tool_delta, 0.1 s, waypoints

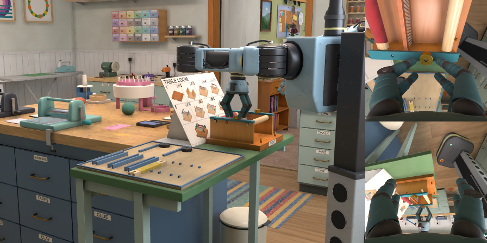R 494 246 2010, -34 88 -34, 71 0 -71, 112, tips 19 -66 131, 19 66 131, -19 66 131, -19 -66 131. L 205 299 1744, -5 100 -7, 85 1 -53, 35, tips 18 26 131, 19 -26 131, -19 -25 131, -19 26 131. Base. Camera 435, 0 18 98, 100 0 0

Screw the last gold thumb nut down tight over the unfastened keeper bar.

R500500500t500500500i500500500r500500500 L506514499492499403501t500500500i500500500m500500500r500499500 B500500500
